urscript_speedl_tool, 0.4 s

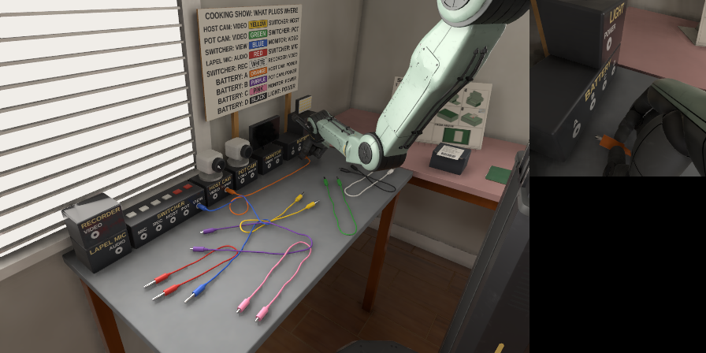R 170 614 1271, -39 90 19, 62 10 77, 0, tips 23 42 129, 24 67 131, 8 55 76, -14 52 68. Base. Camera 635, 0 48 88, 100 -1 0

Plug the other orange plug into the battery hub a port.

speedl(in_tool([0.044, -0.001, 0.013, 0.03, -0.27, -0.06]), a=5)
rq_move(255)
set_thumb([0.000, 0.003, -0.003])
set_index([-0.001, -0.001, -0.003])
set_middle([0.000, 0.000, 0.000])
set_ring([0.000, 0.000, 0.000])
set_base([0.000, 0.000, 0.000])
